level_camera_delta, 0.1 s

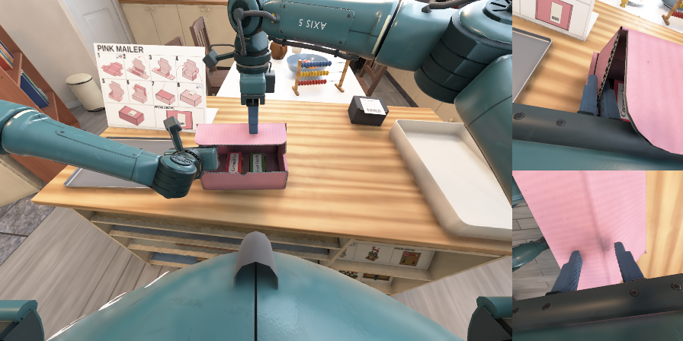R -7 265 398, 0 100 -2, -2 2 100, 48. L -147 355 399, -2 48 88, 100 -2 4, 5. Base. Head 0 48. Camera 1273, 0 74 67, 100 0 0

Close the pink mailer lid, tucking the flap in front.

R500501501501500500503 L499501502499500500513 B500500500
